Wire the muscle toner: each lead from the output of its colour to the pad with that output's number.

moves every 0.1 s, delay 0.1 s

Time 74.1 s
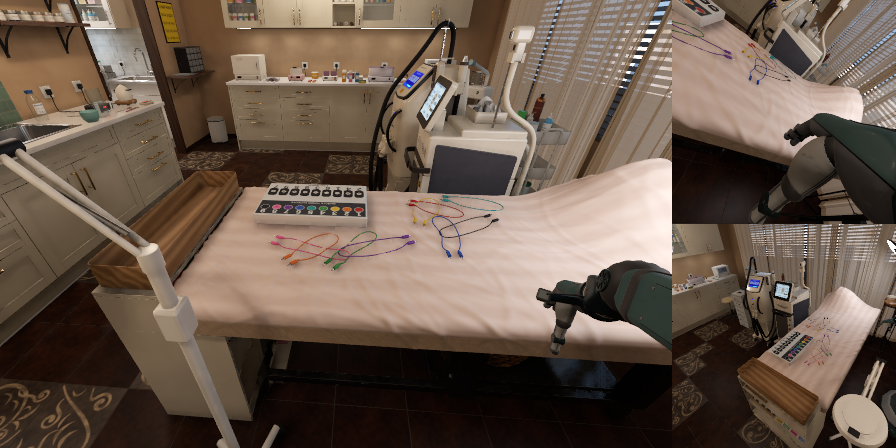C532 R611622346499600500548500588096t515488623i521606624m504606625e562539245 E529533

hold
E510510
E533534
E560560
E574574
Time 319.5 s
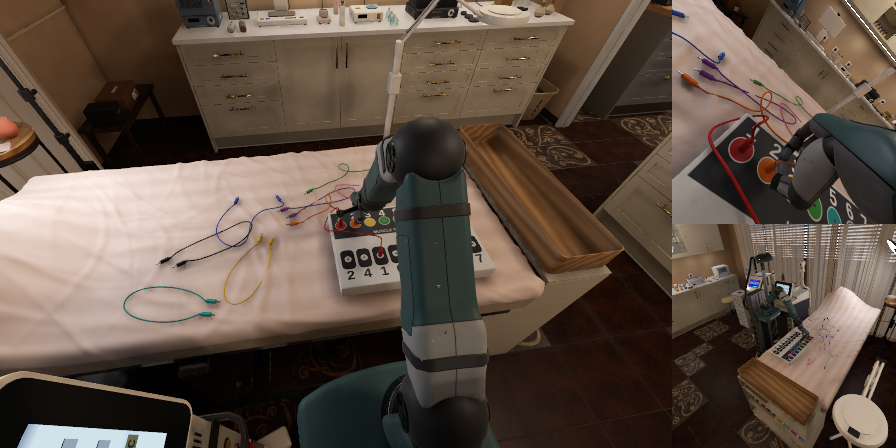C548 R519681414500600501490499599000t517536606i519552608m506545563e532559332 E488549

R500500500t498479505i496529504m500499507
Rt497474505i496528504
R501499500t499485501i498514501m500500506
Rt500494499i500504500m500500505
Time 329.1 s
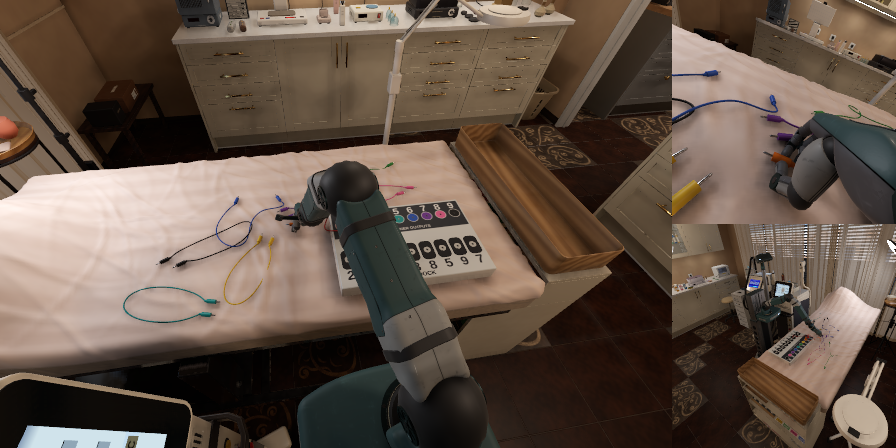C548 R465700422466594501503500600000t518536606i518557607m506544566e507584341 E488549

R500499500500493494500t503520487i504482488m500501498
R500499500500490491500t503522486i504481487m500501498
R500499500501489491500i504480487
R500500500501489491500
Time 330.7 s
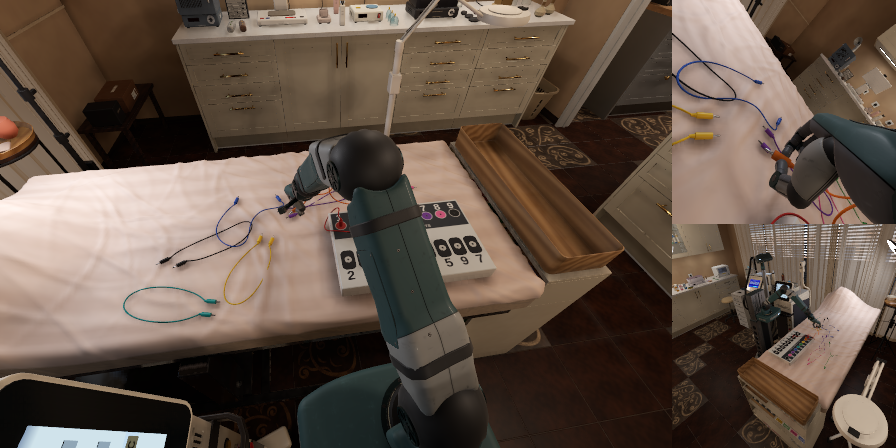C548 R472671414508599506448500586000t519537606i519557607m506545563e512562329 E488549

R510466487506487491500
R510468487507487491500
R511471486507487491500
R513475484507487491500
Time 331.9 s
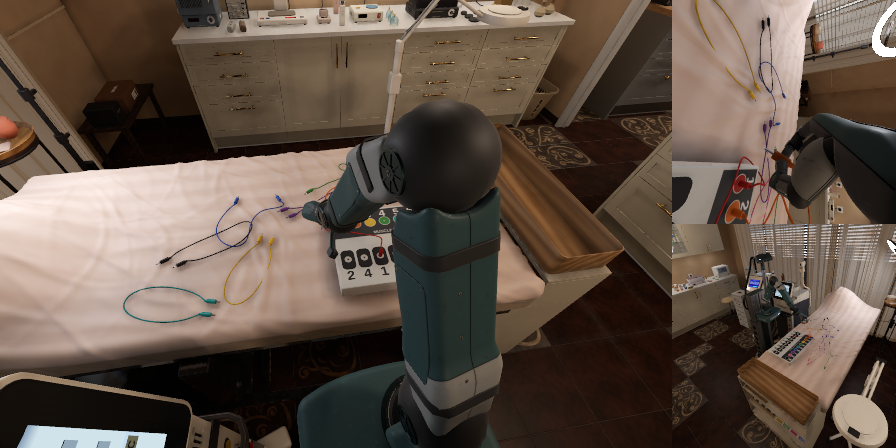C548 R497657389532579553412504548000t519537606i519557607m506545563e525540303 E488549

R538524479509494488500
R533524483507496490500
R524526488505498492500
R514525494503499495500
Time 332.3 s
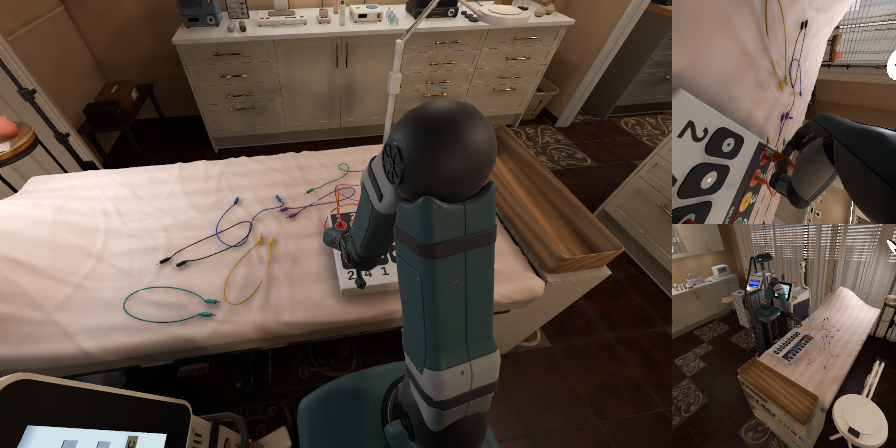C548 R511667380539566565410512542000t519537606i519557607m506545563e526542308 E488549

R507521498
R502514500
hold
R500501500
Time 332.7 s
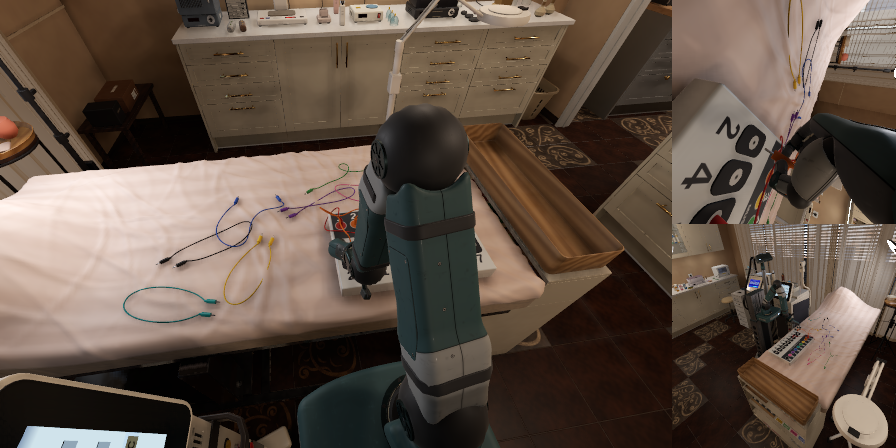C548 R514675380540563566410514541000t519537606i519557607m506545563e525548317 E488549

hold
hold
hold
hold
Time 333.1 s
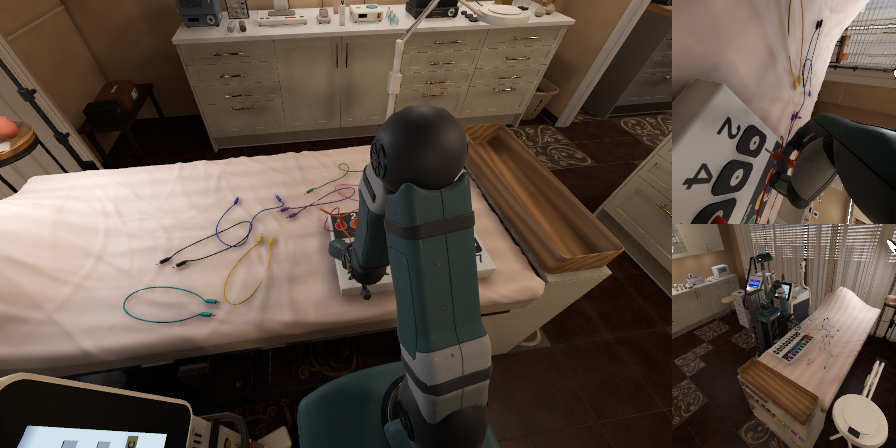C548 R514675380540563566410514541000t519537606i519557607m506545563e525548317 E488549

hold
hold
hold
hold
R501503500501502502500
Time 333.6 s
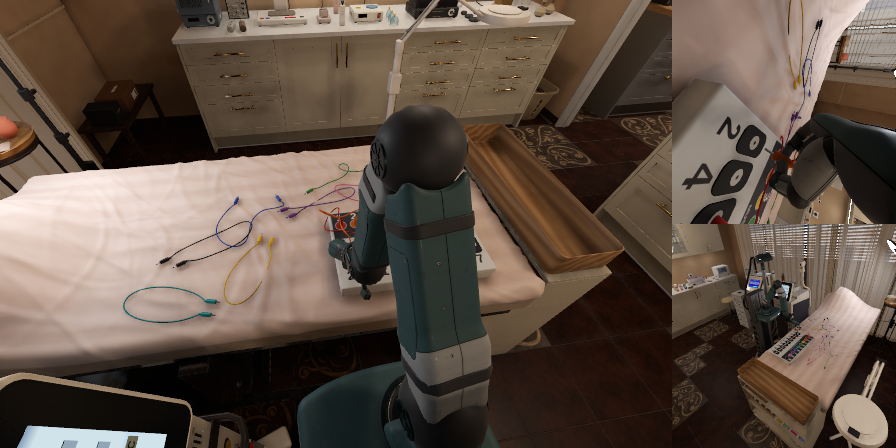C548 R514675380540564566410514541000t519537606i519557607m506545563e525548317 E488549

R501506501502503504500
R501507502503504505500
R501507501503504506500
R502506501503504505500
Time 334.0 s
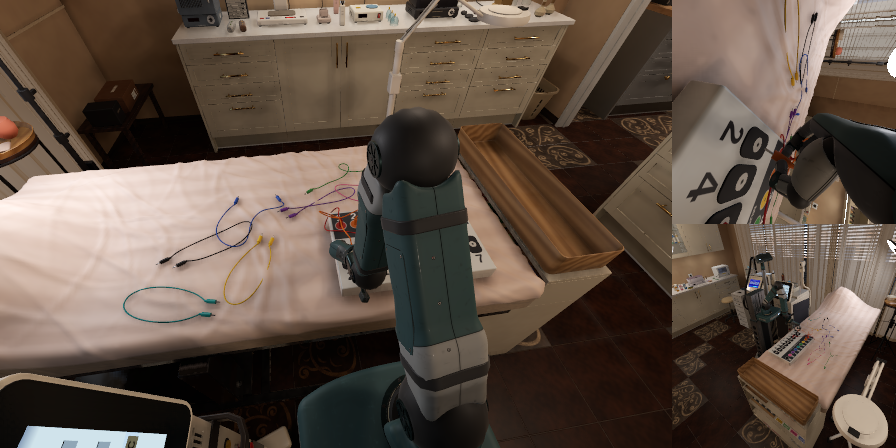C548 R514677380539564566411507546000t519537606i519557607m506545563e524550320 E488549

R502506501502503504500
R501506503502502503500
R500507505502501502500
R499506505501501501500
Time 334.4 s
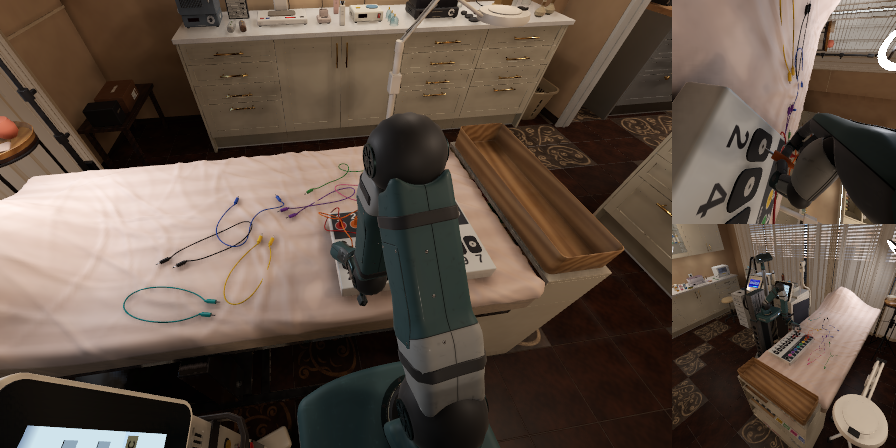C548 R515680381538564567413500549000t519537606i519557607m506545563e523555326 E488549

R499505504
hold
R500502501
hold
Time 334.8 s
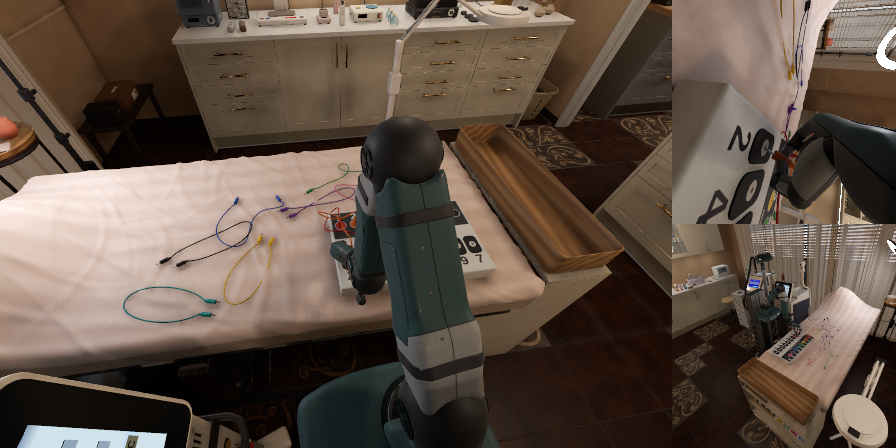C548 R514681383538564567413500550000t518537605i519557607m506545563e523556327 E488549

hold
R500503500500500500500t502517489i504482488
R499504499t501514492i503486491m500501499
R498503497500499500500t501510495i502489494
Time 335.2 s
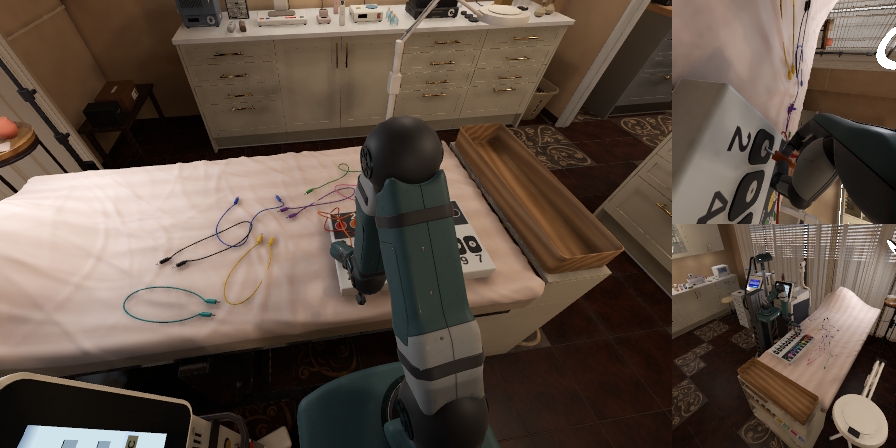C548 R514681383538564567413500550000t517537605i518557608m506545563e523556327 E488549

R498502494t501507496i502491495
R498499494500499500500t501506497i502493496
R498499494t501505498i501494497
R498500494500499499500t501505498i501495498
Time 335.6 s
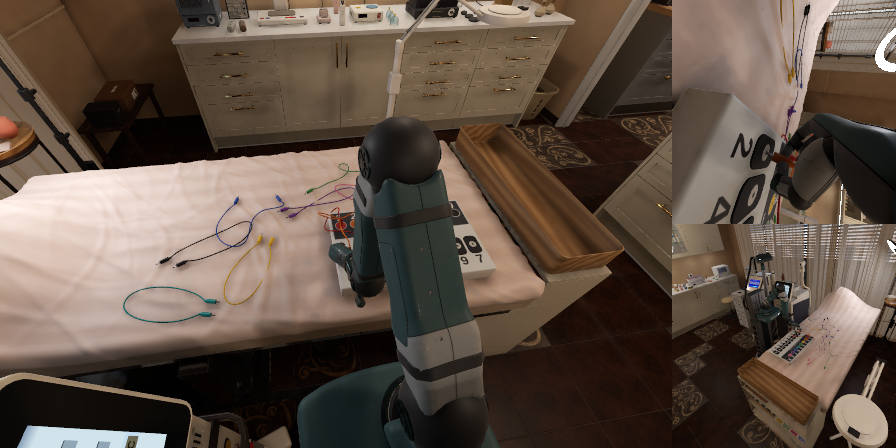C548 R513681381537564567413499549000t517536606i519557608m506546562e522556327 E488549

R498500493500499499500t500504498m500499501
Ri501496498
hold
Rt501503498
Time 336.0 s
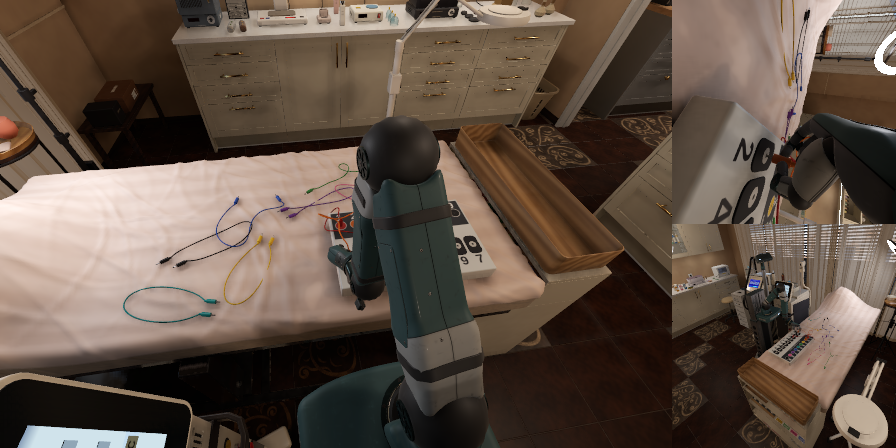C548 R513681379536564567412500548000t517536606i519558608m506545563e522556326 E488549

hold
Rt501503499
R500500499500500500500i500496498
Rt501505498i501494497m500500502
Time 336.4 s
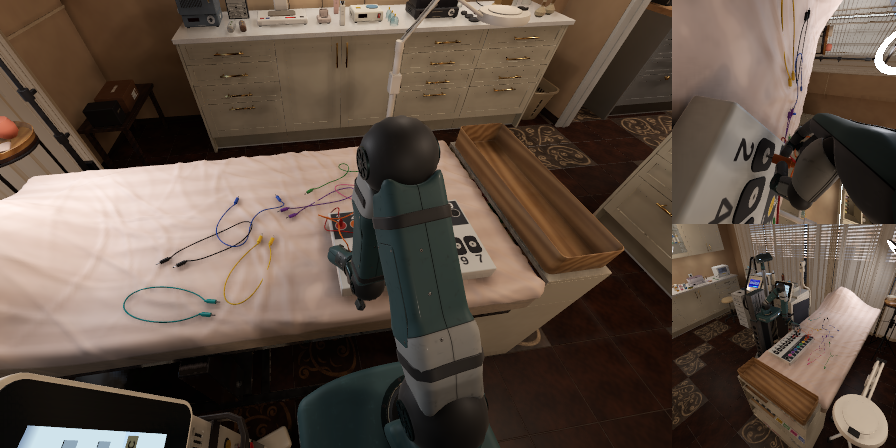C548 R513681379536564567412500548001t517536606i519558608m506545563e522556326 E488549

R500501499t502513493i502488492
R499502499t503520487i504481487
R499503499t503522485i504479484
R500504499m500500499
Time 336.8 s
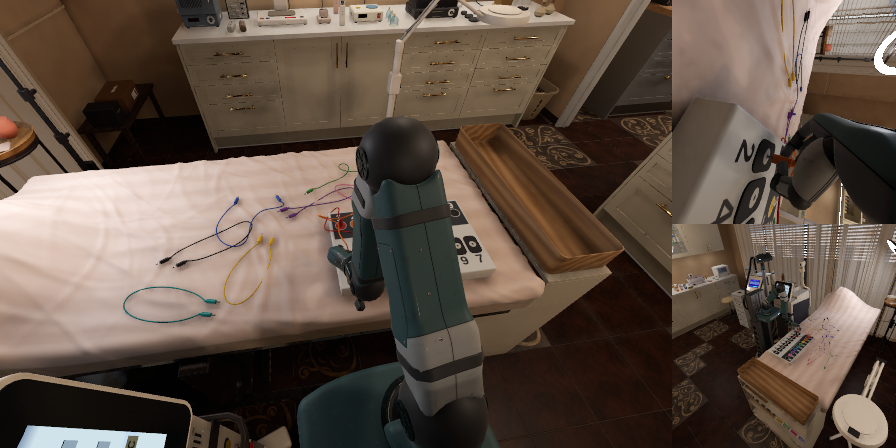C548 R512681378536564568412500547000t517536606i518558608m506545565e521556327 E488549

R500505499i505478484
R500505499m500500498
hold
R500503500
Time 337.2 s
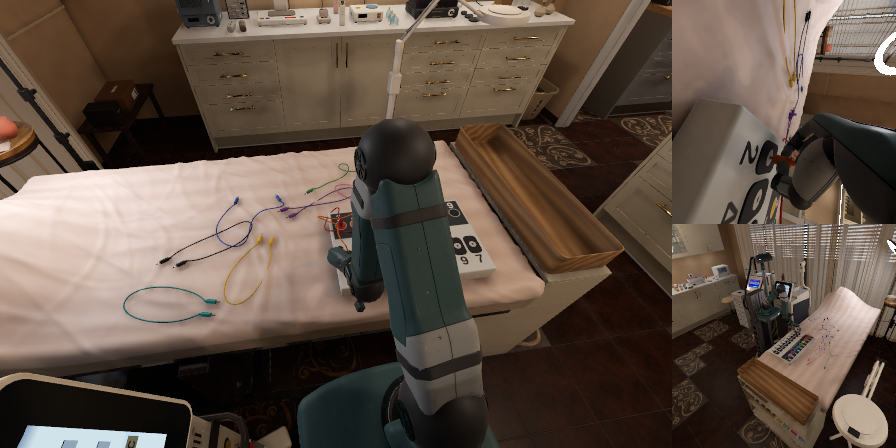C548 R512683378536564568412499547000t517537606i518558608m506545563e521558328 E488549

hold
R500503499
hold
hold
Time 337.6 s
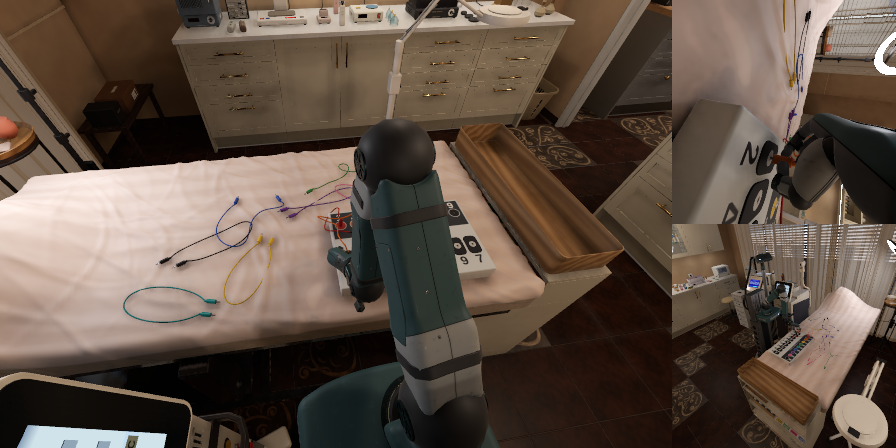C548 R512683378536564568412499547000t516537606i518558608m506545563e521558328 E488549

hold
hold
hold
hold
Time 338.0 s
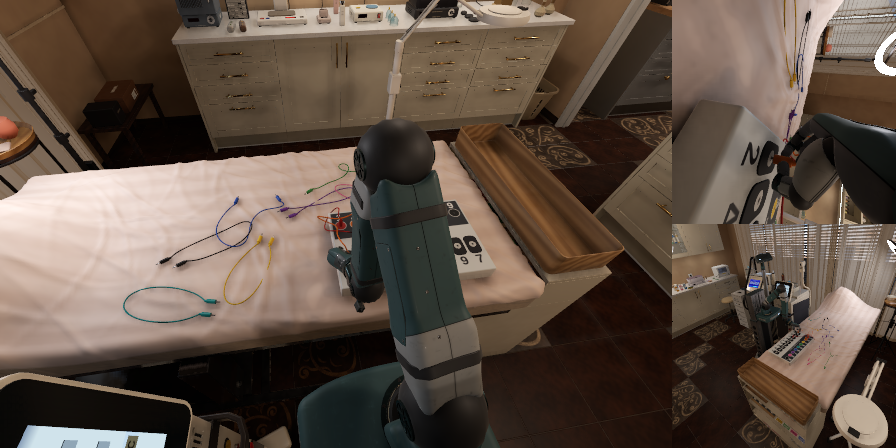C548 R512683378536564568412499547000t516537606i518558608m506545563e521558328 E488549

hold
R500501500t504516491i504483489
R500500500500500500500t501505498i501495498
Rt500499500i500501500
R500499500499500500500t500496501i500503500
R501497501496502502500t500494501i499506500m500500501
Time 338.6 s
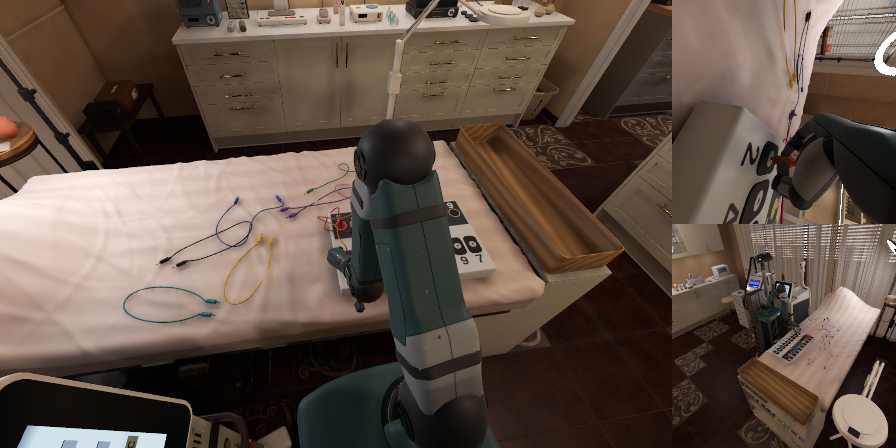C548 R512683378536564568412499547000t516536606i518558608m506545563e521558328 E488549

R501494502492505505500t501493501i499506499m500499505
R501493502489508507500t501496500m500499506
R501492502488509508500i500501500m500500506
R501492502488510508500t501500499m500500506
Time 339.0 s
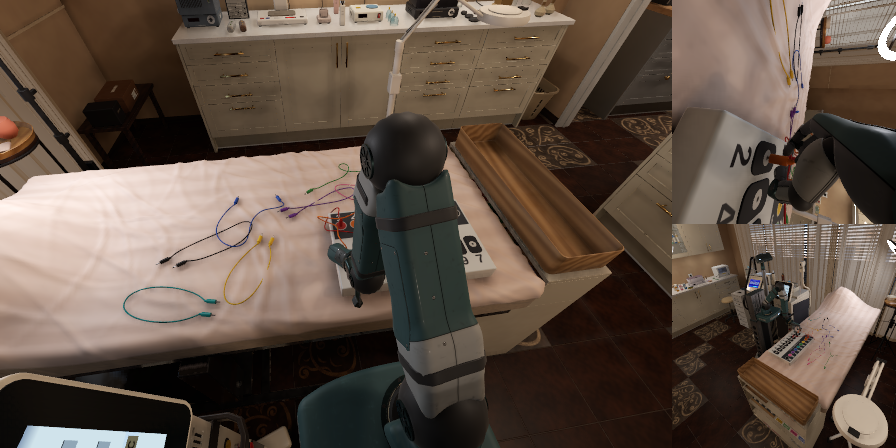C548 R513681378536573558415499553010t516530607i517565608m506544567e523553323 E488549

R501493501489510508500i500499500m500500505
R501495501489511509500t501500500m500500504
R501496501490512509500
R501497501491512509500
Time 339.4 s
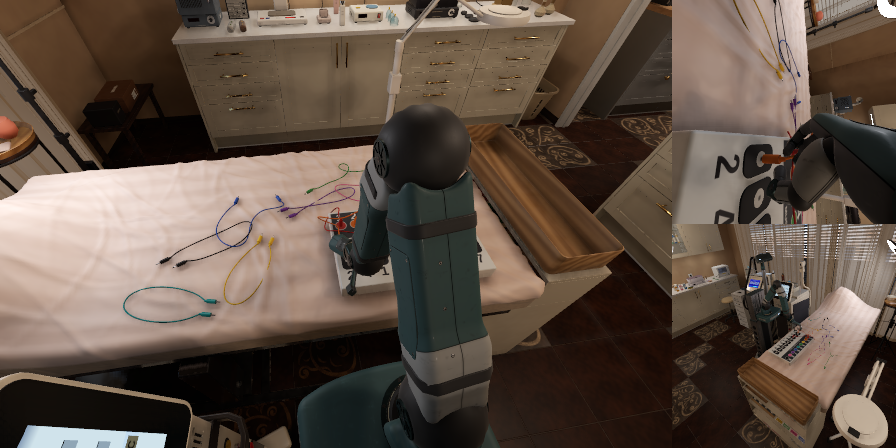C548 R513679378533586539425500566009t517530606i518564608m507544573e526547317 E488549

R501497501491513509500
R501499501492513509500
R501499501493513509500
R501499500494514509500
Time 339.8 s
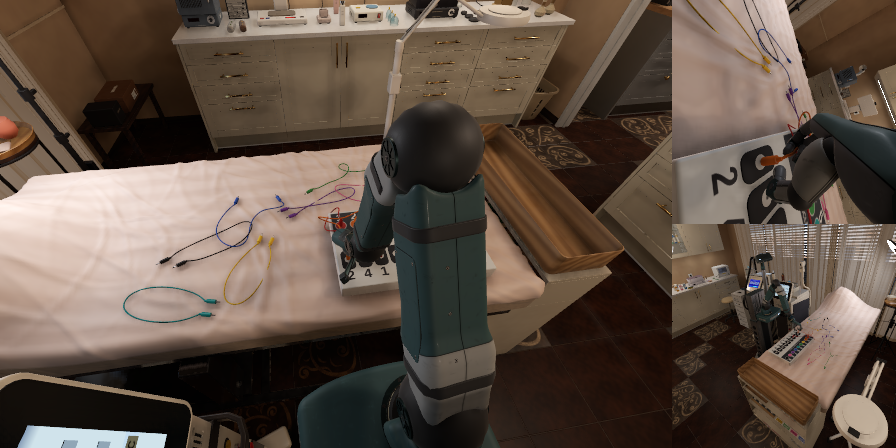C548 R513678378527594521439500579010t518529606i518564608m507544574e527546315 E488549

R500499500494514509500
R500499500495514509500
R501499500496514509500
R501499500496514509500i500499500
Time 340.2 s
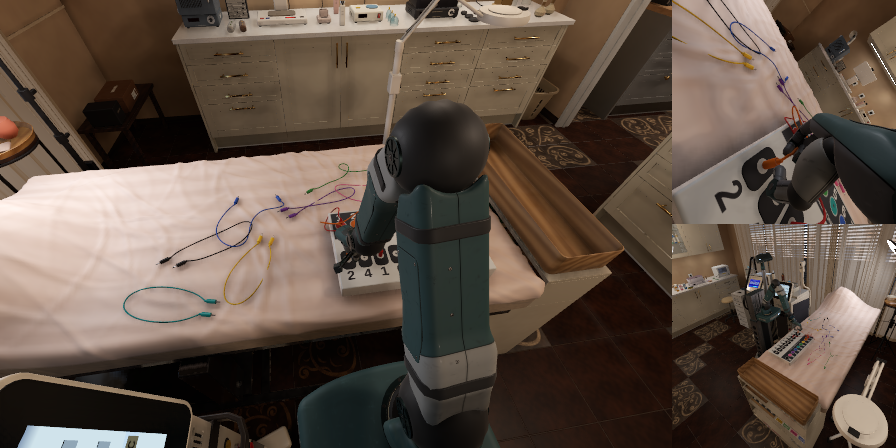C548 R513678377514599506459500591010t518529606i518564608m507544574e529545314 E488549

R501499500497514509500
R500500500498512508500
R500500500498509506500
R501500500499505503500
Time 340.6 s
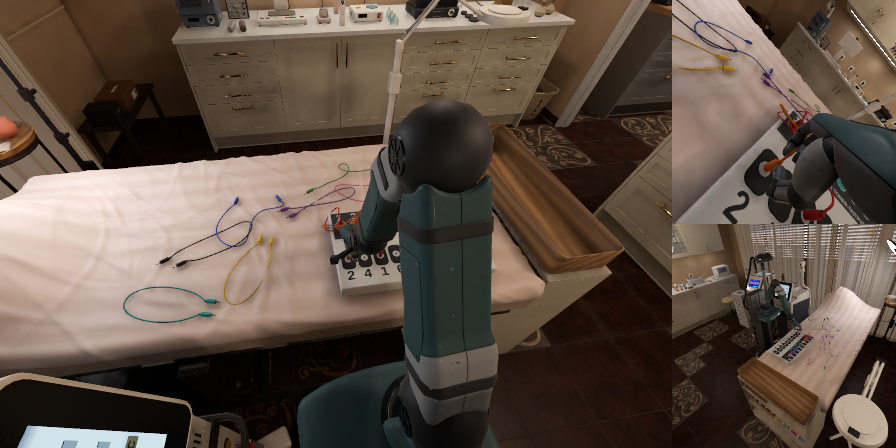C548 R512678377503600501475500597009t518529607i518564608m507544574e529545314 E488549

Ri500500499
hold
R500500500500500500500
Rt500505500i501495500
hold
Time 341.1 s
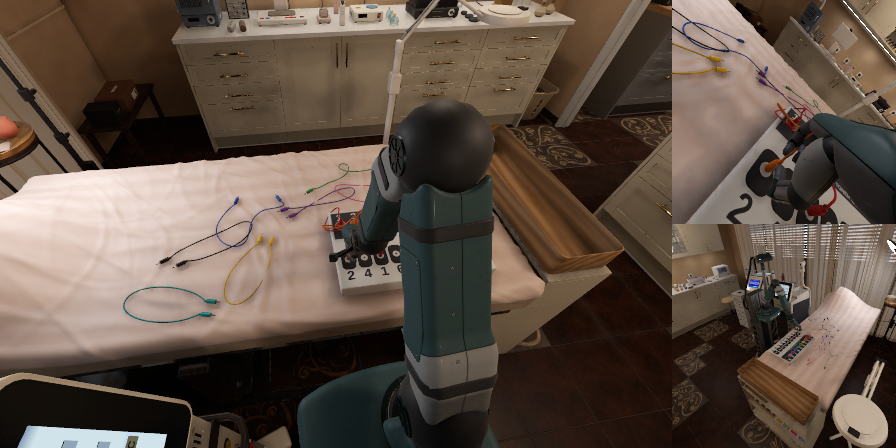C548 R512678377500600500480500598009t518530607i518564608m507544574e529545314 E488549

R499499500
Rt500502500i500495500
R500501500i500495500
Rt500502500i500495500
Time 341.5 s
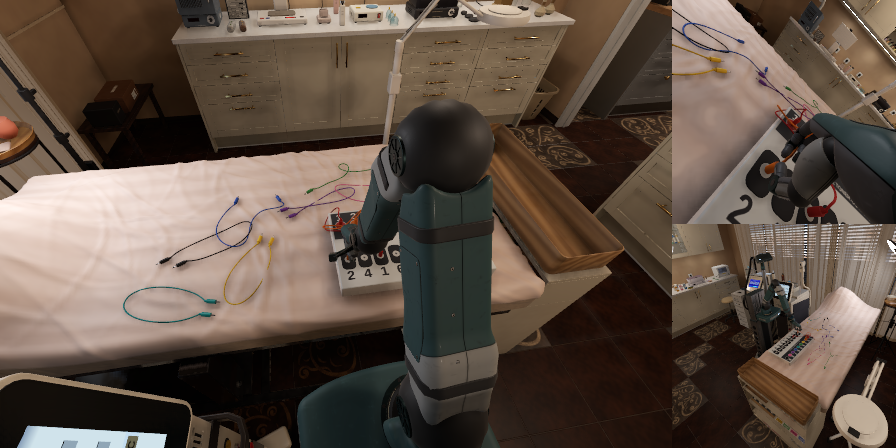C548 R512678377500600500480500598001t518535607i518558608m507544574e529545314 E488549

Rt500502500i501495500
R500502499t500501500i501495500
R500504499t500498499i501494499
R500504500i501494498
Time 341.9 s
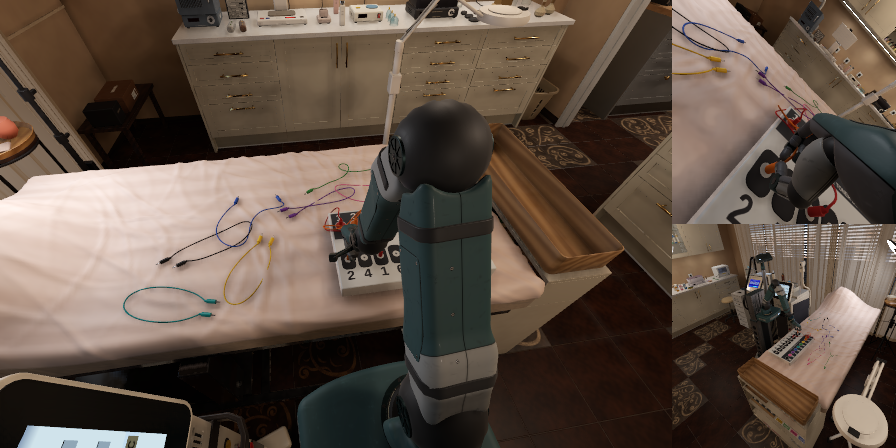C548 R512678377500600500480500598000t517536607i519554609m507544574e529545314 E488549

R501504500i500495498
R501505500500501500500t501509496i501493495m500500499
R500506499t502518491i503486489m500500497
R500507499500500500500t503525485i505480484
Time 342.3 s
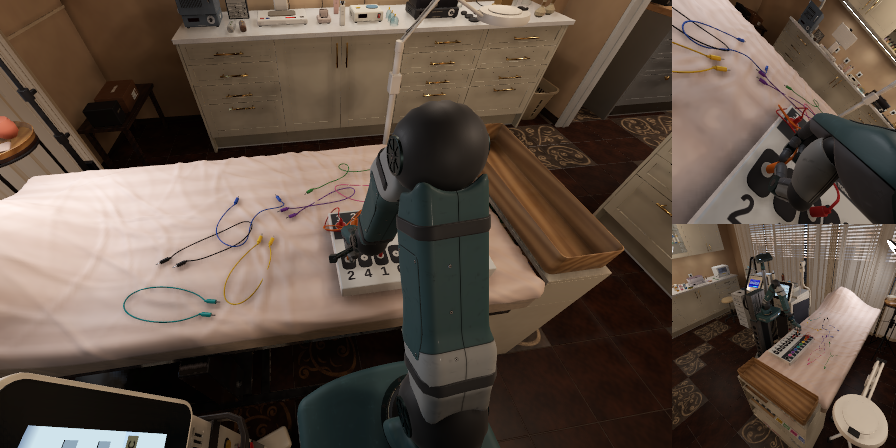C548 R512679377500600500480500598000t518533606i519551608m507544574e529546316 E488549

R500509499m500500497
R500511499i505479483m500500497
R500512498m500500497
Rm500500497
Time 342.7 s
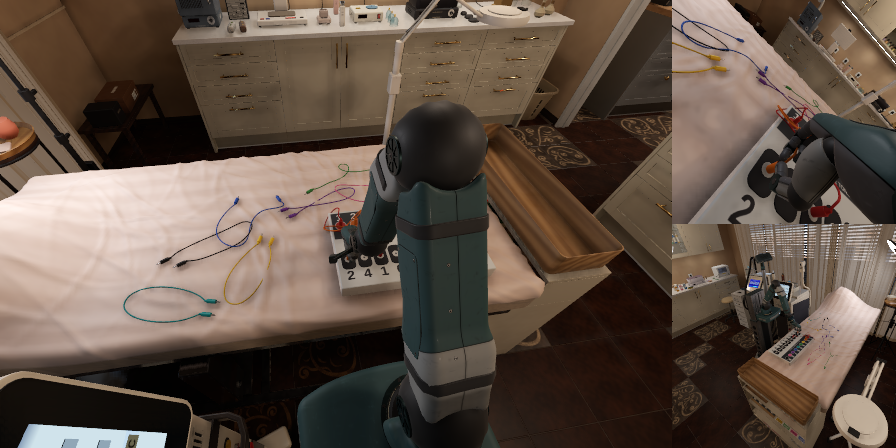C548 R512680378500600501480499598000t518535606i519552608m507544570e529547317 E488549

hold
Rm500500497
hold
R501509498
R500510499m500500497
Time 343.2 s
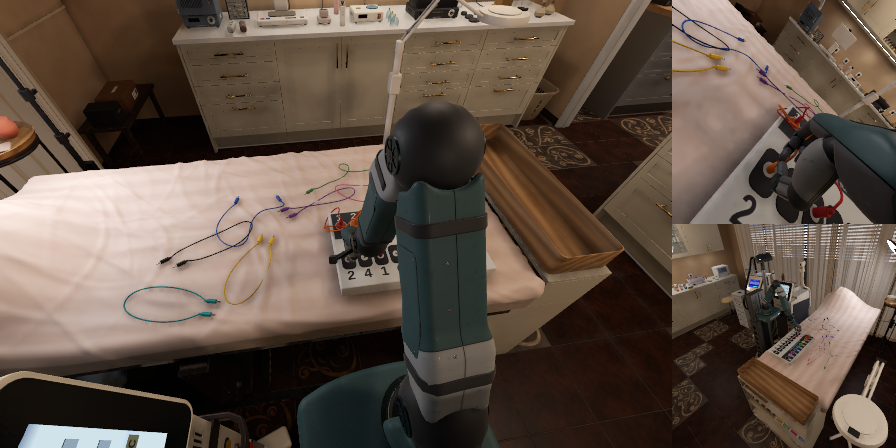C548 R512680378500600501480499598000t518535606i519553608m507544566e529547317 E488549

R500511499
hold
hold
R500506499t502520488i504482486
R500502500500500500500t500506500i500498498m500499504
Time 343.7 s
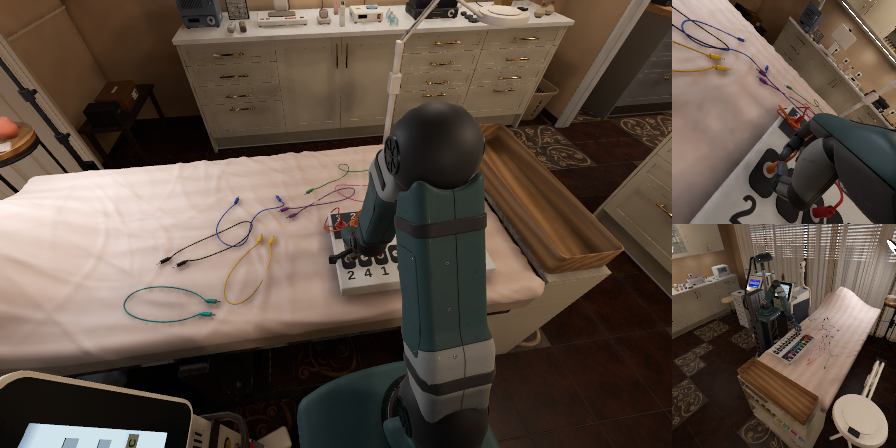C548 R512681378500600501480499598000t518535606i519553608m507544563e528547317 E488549

R500500500t497486506i497520504m500499509
Rt496479505i496528504m499500508
R500500500t497476503i496531503m499500508
R499499500t499486500i498517500
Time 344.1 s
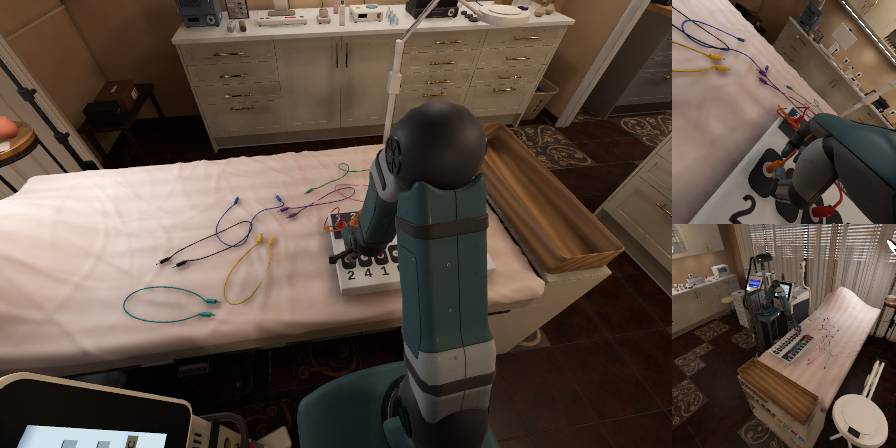C548 R512680377500600500480500598015t515525611i517568611m507543571e529547316 E488549

Rt501495500i500505500
Ri500498500
hold
R500499500m500500499
hold
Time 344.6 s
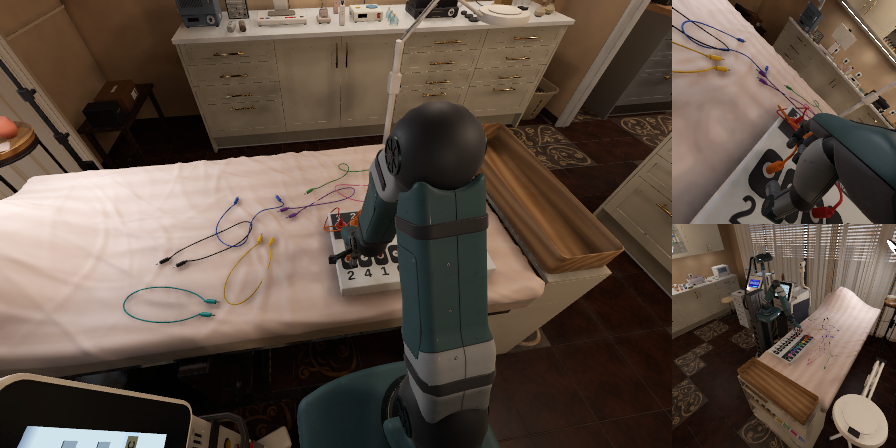C548 R512680377500600501480499598035t515512611i515582612m506543575e529546316 E488549

hold
R500499500
R500498500
R500496500
